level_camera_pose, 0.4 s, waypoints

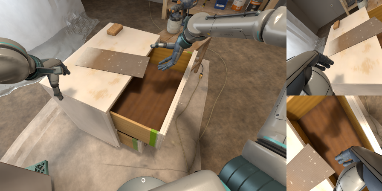R 65 443 554, -92 35 15, 35 93 2, 93, tips 15 -10 122, 21 103 119, 4 105 123, -13 105 119, -28 101 98. L -284 394 340, 0 100 0, 12 0 -99, 93, tips 15 10 122, 21 -103 119, 4 -105 123, -13 -106 119, -28 -102 98. Camera 1241, 0 81 59, 100 0 0
R516611389408535515535593502093t500500500i500500500m500500500r500500500l500500500 L429598335500600500512500401093t500500500i500500500m500500500r500500500l500500500

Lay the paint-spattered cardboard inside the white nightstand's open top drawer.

R521612392409534526533594491093
